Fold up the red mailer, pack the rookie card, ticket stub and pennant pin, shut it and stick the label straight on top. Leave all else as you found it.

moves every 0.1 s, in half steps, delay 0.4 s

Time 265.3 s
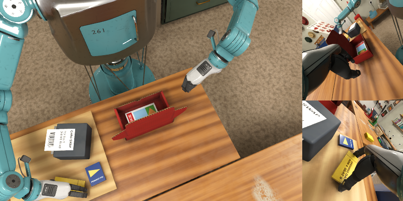C569 R427728253501600499599499485096t515484621i521609623m504611624e375680319 L537701340493600495580509560018t515476624i515430625m506456574e585671420

Rt501514503i499490503m500493501
Rt500512503
Ri500490503
Rt500509502i500488503
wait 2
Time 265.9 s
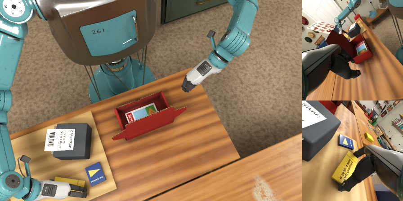C569 R427728253501600499599499485096t515487622i521608623m504608624e375680319 L537701340493600495580509560018t515476624i515430625m506456574e585671420

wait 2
R497486501
R497446501
R502410501499498502500
R504396501500494500500
R516408516502492501500
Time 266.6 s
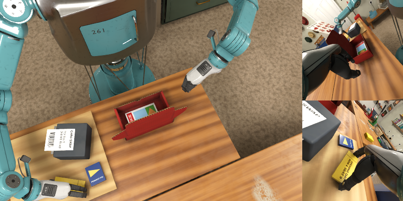C569 R427728254500600500599500485096t515487622i521607623m504607624e374679319 L537701340493600495580509560018t515476624i515430625m506456574e585671420

R536428542502488501500
R542454572500486500500e475494510
R533474592500486500500t498509502
R522490605501486498500
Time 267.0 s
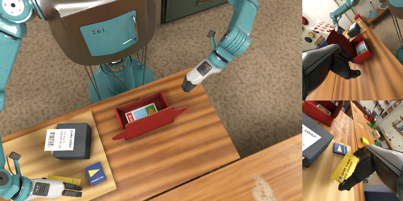C569 R428708255500600500599500489096t515487622i521607623m504607624e372673316 L537701340493600495580509560018t515476624i515430625m506456574e585671420

R520500611503486499500
R525504610503486499500
R532506609503486499500
R547510601503486499500
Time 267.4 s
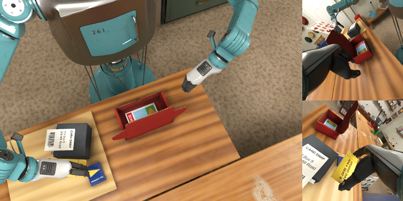C569 R435701273499600499600501498096t514486622i521606624m504607624e365673320 L537701340493600495580509560018t515476624i515430625m506456574e585671420

R563510592503486499500t501510502i500490503m500496501
R581510577503486499500
R592510564500484500500
R597508549500484500500
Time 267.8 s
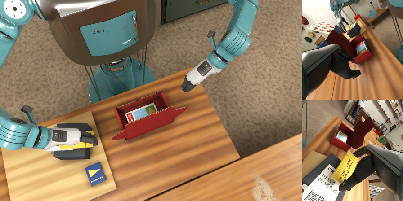C569 R441702295499600499600501508096t514486622i521606624m504607624e360675326 L537701340493600495580509560018t515476624i515430625m506456574e585671420

R601506540501486498500
R599506531501486498500
R597506526500486500500
R590506521500486500500
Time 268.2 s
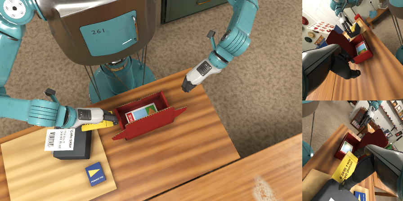C569 R459704310499600499598501519096t515487622i522607623m505608624e373682321 L537701340493600495580509560018t515476624i515430625m506456574e585671420

R585506517501486498500
R578504515501488498500
R568504511500490500500
R548502508498492499500
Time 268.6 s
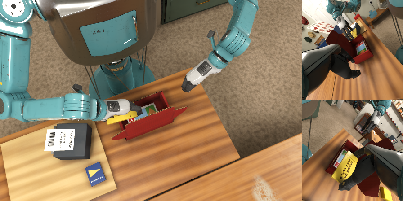C569 R479706316499600500596501529096t515487622i522607624m505608624e393685317 L537701340493600495580509560018t515476624i515430625m506456574e585671420

R524500504
hold
hold
hold
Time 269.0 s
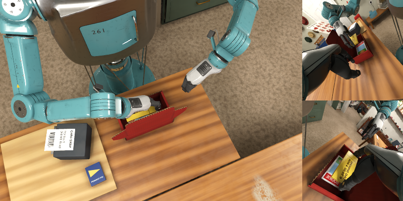C569 R493707319499600500593501536096t515487622i522607624m505608624e407685316 L537701340493600495580509560018t515476624i515430625m506456574e585671420

R497534501
R497568503t499508502i499488504m500495501
R497580501
R500572500
R500560500
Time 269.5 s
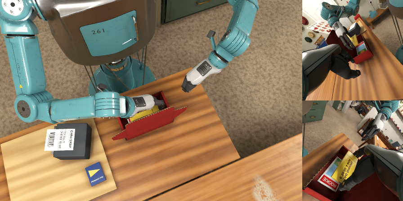C569 R494709319500600500593500537096t515487622i522607624m505607624e407686317 L537701340493600495580509560018t515476624i515430625m506456574e585671420

R499546502i499491502m500497500
R500528500
R500516500
R500510500
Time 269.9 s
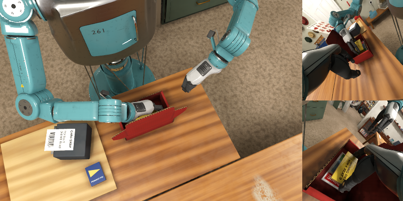C569 R493723319499600500593501537096t514485621i521605624m505606625e404692321 L537701340493600495580509560018t515476624i515430625m506456574e585671420

hold
hold
R500500500500500500500
hold
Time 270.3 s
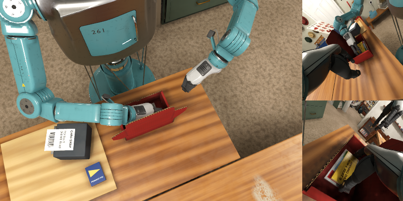C569 R494727319501600500593499537096t514484621i521605624m504605624e404693322 L537700340493600495580509560018t515476624i515430625m506456574e585671420

hold
hold
R500500500500500500500
hold
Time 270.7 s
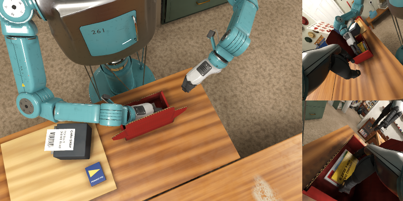C569 R494727319502600500593498537096t514484621i521604625m504605624e403693322 L537701340493600495580509560018t515476624i515430625m506456574e585671420

Rt501511503i500493502m499498501
hold
Rt501508502i500495502m500499501
Rt500502501i500499501m501500500
Rt500499500i500501500
Rt499498499i500501500m500501500
Rt500499498i500502499m500502499
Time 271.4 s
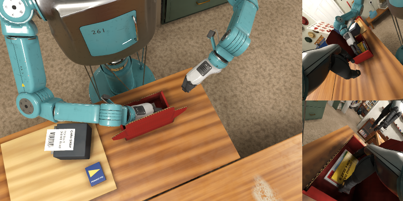C569 R494727319502600500593498537096t515484621i521604625m504606625e403693322 L537701340493600495580509560018t515476624i515430625m506456574e585671420

Rt500497498i500502499m500503499
Rt500495497i500509495m500508496
Rt502493496i500514492m500509495
Rt499495497i500514492
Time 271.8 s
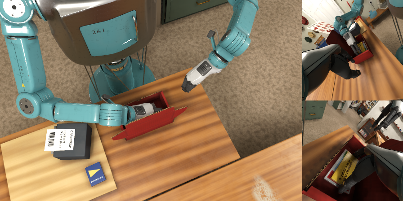C569 R494727319502600500593498537096t514481620i521605624m505607625e403693322 L537701340493600495580509560018t515476624i515430625m506456574e585671420

Rt500500499i500509495
Rt500501500
Rt501501500
Rt501501500
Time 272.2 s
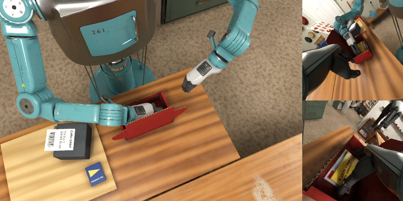C569 R494727319502600500593498537096t515475617i521614621m505616620e403693322 L537701340493600495580509560018t515476624i515430625m506456574e585671420

hold
hold
hold
R500492500499500502500
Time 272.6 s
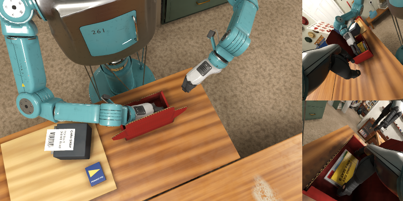C569 R494727319502600500593498537096t516478617i521615620m505617619e403693322 L537701340493600495580509560018t515476624i515430625m506456574e585671420

R502462501499500504500
R501430503
R496410499
R484408492501498503500
R455424482
R430446477500498500500
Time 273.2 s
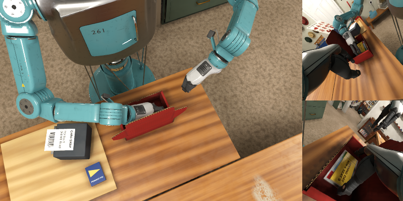C569 R494722319501600500593500537096t516478617i521615620m505617619e405690320 L537701340493600495580509560018t515476624i515430625m506456574e585671420

R409468474
R401482474502498501500
R397492472
R396498470500498500500
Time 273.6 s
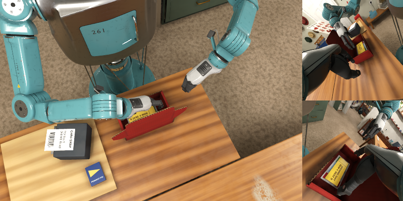C569 R488705317499600500593501538096t516478617i521615620m505617619e400684315 L537701340493600495580509560018t515476624i515430625m506456574e585671420

R396500465499498502500
R399502462501498503500
R404506454502498501500
R412508442500498500500
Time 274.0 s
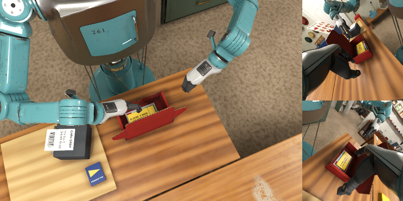C569 R467701311500600500592500539096t516478617i521615620m505617619e381681317 L537701340493600495580509560018t515476624i515430625m506456574e585671420

R433510426499498502500
R460510414
R494510409499498502500
R520510412499496502500
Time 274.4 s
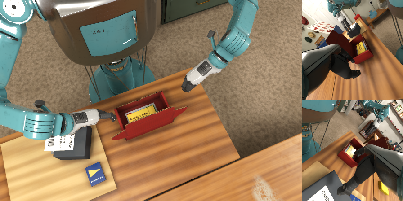C569 R446702301501600500592499540096t516478617i521615620m505617619e366677322 L537701340493600495580509560018t515476624i515430625m506456574e585671420

R535508419i501504497
R540506427
R539504437
R534504451497498501500i500504497
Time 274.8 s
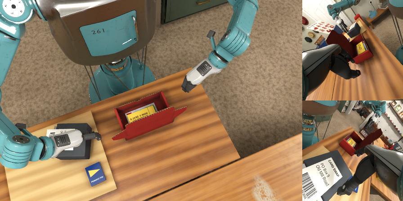C569 R441704281500600500591500542096t516478617i521615620m505617619e374675317 L537701340493600495580509560018t515476624i515430625m506456574e585671420

R523502472i500504497
R510500491i500504497
Ri500504497
Ri500504497
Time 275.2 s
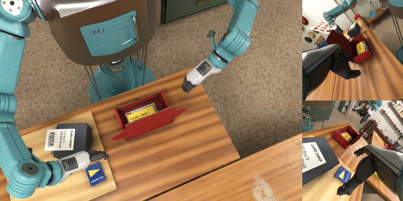C569 R448705269500600501591500542096t516478617i521615620m505617619e388671310 L537701340493600495580509560018t515476624i515430625m506456574e585671420

Ri500500499m500499500
R500506500t500505504i500485506m500494504
R501514498t500511506i500480505m500488506
R501522498i500484503m500488505
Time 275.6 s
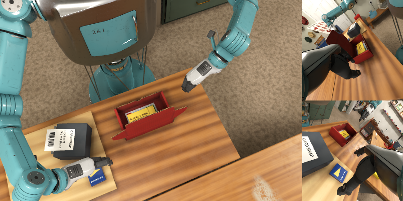C569 R450705267500600500590501543096t516478617i521616620m505617619e390671309 L537701340493600495580509560018t515476624i515430625m506456574e585671420

R503524499t500510504i500489500m500488503
R500524500t500510503i500497500m500490501
R500522500t500509501i500496500m499488500
R501522498t500507501m499489500
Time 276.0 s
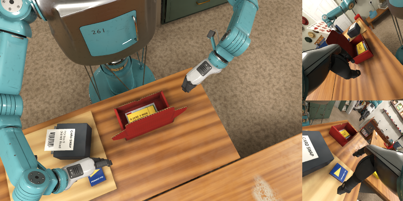C569 R450708267499600500590501543096t516486622i521596626m505607625e390672310 L537701340493600495580509560018t515476624i515430625m506456574e585671420

R501522498t499508500m500495500
R501524498t499504500m500497500
R501524498
R501522498t500502500
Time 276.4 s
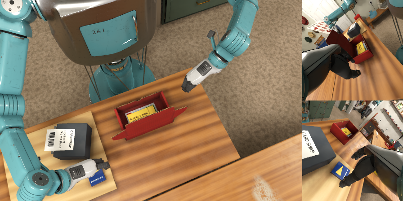C569 R450712267499600500590501543081t516496625i521591626m504594625e391673310 L537701340493600495580509560018t515476624i515430625m506456574e585671420

R500522500t500499500
R500532500500502500500t500504500i500497500m500498500
R500546500t500501500i501500500m500499500
R500544500i500499500m500499500
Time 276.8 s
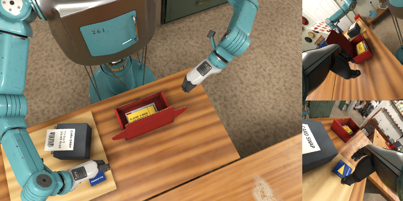C569 R450717266500600500590501543073t515501625i521590625m504590625e392675311 L537701340493600495580509560018t515476624i515430625m506456574e585671420

R500532500t501506500i500496500m500498500
R500516500t500499500i500499500m500501500
R500506500t500504500i500498500m500499500
Rt500498500i500503500m500502500
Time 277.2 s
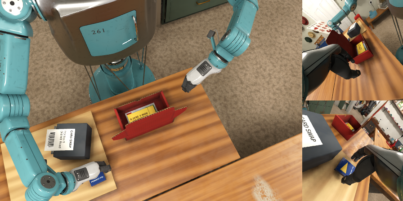C569 R450725266500600500591500542070t515503625i521589626m504589625e393678312 L537701340493600495580509560018t515476624i515430625m506456574e585671420

Ri500503500
Ri500504500
Rt500501500i500497500m500497501
Rt500507500i500490500m500491501
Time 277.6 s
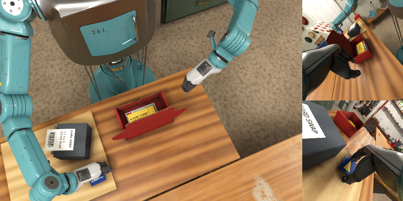C569 R450727266500600500591500542068t515505625i521588626m504588625e393678312 L537701340493600495580509560018t515476624i515430625m506456574e585671420

Rt500510500i500489500m500488500
Rt500510500i500495500
Rt500508500i500495500
Rt500500499i500497500m500500499
Rt500505499i500494499m500498499
Rt500510499i500491499m500496499
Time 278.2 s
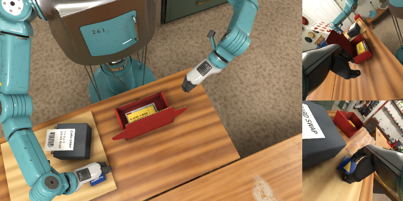C569 R450727266500600500591500542053t515511625i521580626m504580625e393678312 L537701340493600495580509560018t515476624i515430625m506456574e585671420

Rt500511499
Rt501513499i500490499m500494500
hold
Rt501513499i500489499
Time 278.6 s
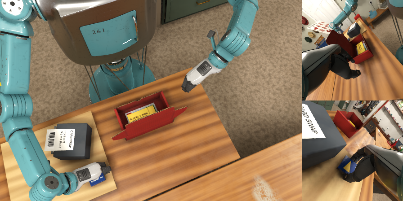C569 R450727266500600500591500542052t515512624i521579625m504579625e393678312 L537701340493600495580509560018t515476624i515430625m506456574e585671420

Ri500490499
hold
R498494499
R498456499
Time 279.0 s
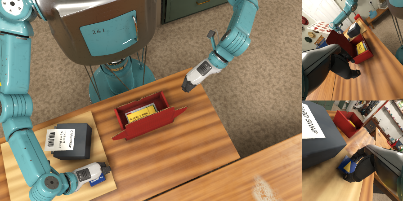C569 R450727266500600500591500542050t515512625i521577625m504578625e393678312 L537701340493600495580509560018t515476624i515430625m506456574e585671420

R503416499
R511398504
R518406515e492468487
R521426541
R514450569501502498500
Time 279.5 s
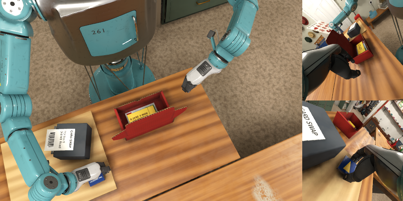C569 R450722266500600500591501542050t515512625i521577626m504578626e392676311 L537701340493600495580509560018t515476624i515430625m506456574e585671420

R480474586
R449490590502502501500
R437502594502502501500
R447506598
